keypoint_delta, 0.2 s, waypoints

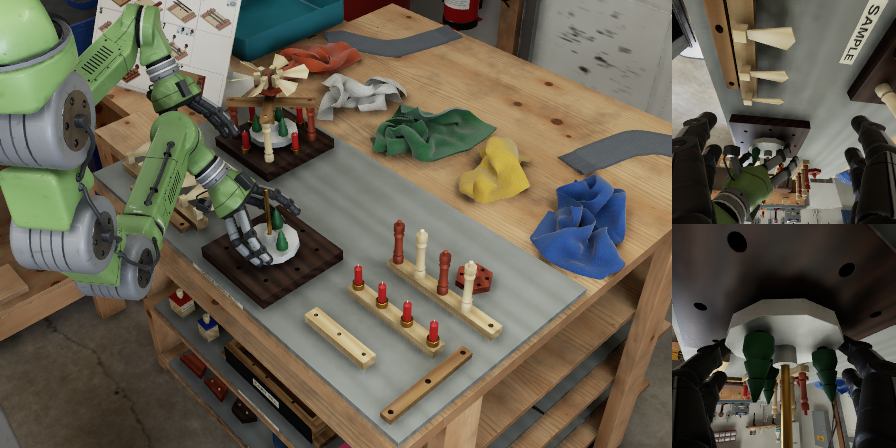R -137 952 1105, 63 75 -20, 31 0 95, 100, tips 18 -57 148, 18 59 149, -18 70 147, -18 -70 147. L -287 878 1290, 37 87 -34, 67 0 74, 126, tips 18 74 147, 18 -74 147, -18 -74 147, -18 74 147. Base. Camera 1885, -2 64 77, 100 2 0

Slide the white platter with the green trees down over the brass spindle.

R500493499501499497500499507t500499500i500501500m500497500r500503500 L500499500499501500500501500t500500500r500500500 B501500500
